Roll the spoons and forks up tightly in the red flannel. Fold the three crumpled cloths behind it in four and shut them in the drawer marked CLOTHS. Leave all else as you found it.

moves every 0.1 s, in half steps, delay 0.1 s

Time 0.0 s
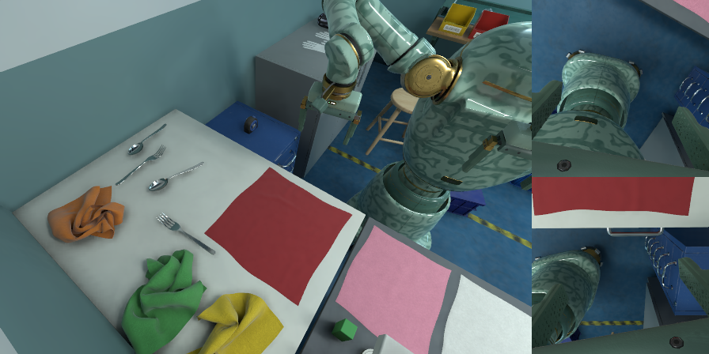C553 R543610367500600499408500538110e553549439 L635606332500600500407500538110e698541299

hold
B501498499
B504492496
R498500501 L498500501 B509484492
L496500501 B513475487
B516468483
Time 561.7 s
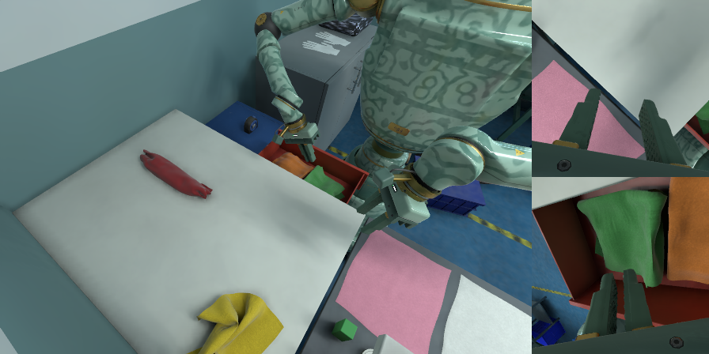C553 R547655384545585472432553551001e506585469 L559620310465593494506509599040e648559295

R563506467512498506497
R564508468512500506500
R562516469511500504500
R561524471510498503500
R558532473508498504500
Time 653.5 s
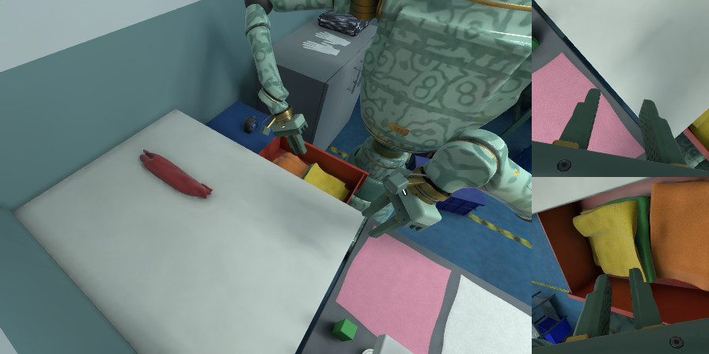C553 R537652391548581466434559547019e498564467 L562620308462592491497508600040e650595309

hold
R500496500501492504500
R500490500501484512503
R500486500501476517500
R501484502500472520500
R502484503499468521500
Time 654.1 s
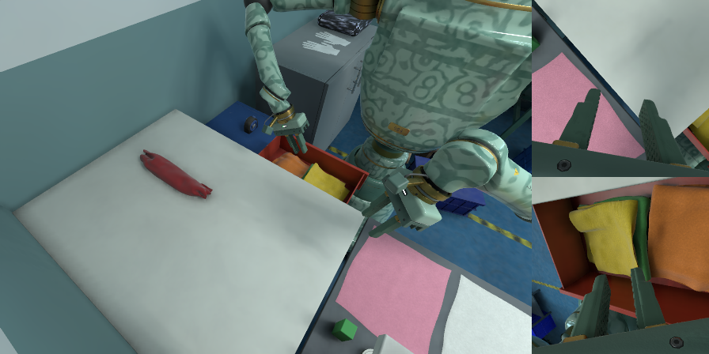C553 R537650391545584471426554540022e498564466 L562620308462592491497508600040e650595309

R504486502498468520500
R505490504495468519500
R504490505492468519503
R505490506491466517500
R505492506490466513500
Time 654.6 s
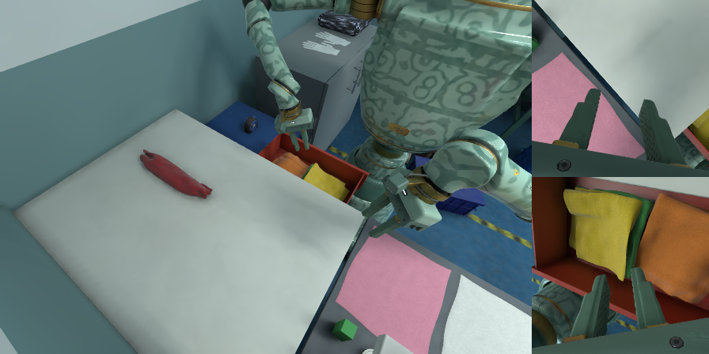C553 R538647391536591479409539514025e497562464 L562620308462592491497508600040e650595309

R506496508487466510500
R505498509486466508500
R507498509485466504500
R509498511484464499500
R513502517485464497500
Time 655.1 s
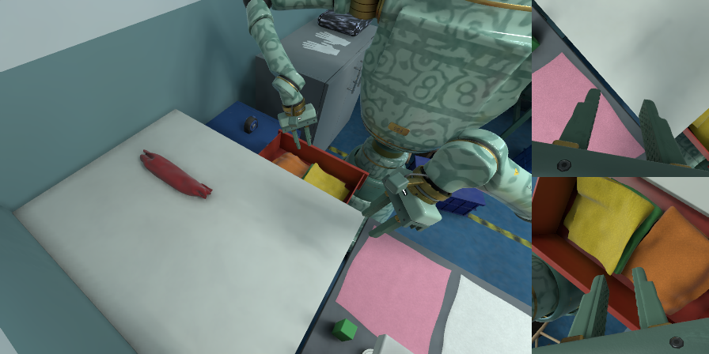C553 R539646393534592479407530480025e497562466 L562620308462592491497508600040e650595309

R516504523486466495500
R522506531486466495500
R524510537485466494500
R529514544487464493500
R531514547485466491500
